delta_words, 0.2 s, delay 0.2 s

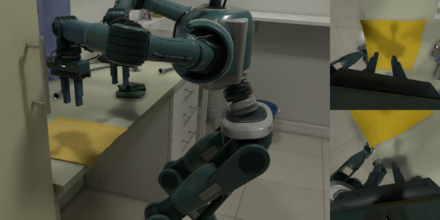R -138 403 1245, 3 100 -1, -85 3 53, 36. L -255 403 1058, 3 100 -2, -85 4 53, 37. Base. Camera 1299, 1 37 93, 100 -3 0

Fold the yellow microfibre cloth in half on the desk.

R right 0 L right 0 B508501611
